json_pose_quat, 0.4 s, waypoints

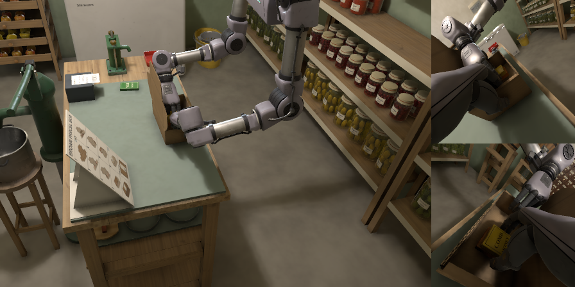R 349 -35 845, 0 0 -100, -11 99 0, 67, tips 15 6 124, 24 87 125, 5 88 125, -11 40 63, -27 38 58. L 326 101 855, 1 -17 -99, -5 98 -17, 5, tips 15 -41 123, 22 -61 125, 5 -60 124, -12 -43 55, -28 -40 51. Base. Camera 518 1134 1726, -22 -72 -66, -97 24 6
{"right": {"position": [0.349, -0.035, 0.845], "rotation": [0.001, -0.057, 0.998, 0.002], "gripper": 0.067, "thumb": [0.015, 0.006, 0.124], "index": [0.024, 0.087, 0.125], "middle": [0.005, 0.088, 0.125], "ring": [-0.011, 0.040, 0.063], "little": [-0.027, 0.038, 0.058]}, "left": {"position": [0.326, 0.101, 0.855], "rotation": [0.003, -0.027, 0.996, -0.084], "gripper": 0.005, "thumb": [0.015, -0.041, 0.123], "index": [0.022, -0.061, 0.125], "middle": [0.005, -0.060, 0.124], "ring": [-0.012, -0.043, 0.055], "little": [-0.028, -0.040, 0.051]}, "base": [0.000, 0.000, 0.000]}

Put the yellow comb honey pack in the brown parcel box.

{"right": {"position": [0.348, -0.036, 0.859], "index": [0.025, 0.088, 0.125], "ring": [-0.011, 0.040, 0.066], "little": [-0.027, 0.037, 0.059]}, "left": {"position": [0.326, 0.100, 0.854], "gripper": 0.000, "thumb": [0.017, -0.055, 0.117], "index": [0.021, -0.053, 0.122], "middle": [0.005, -0.053, 0.120]}}
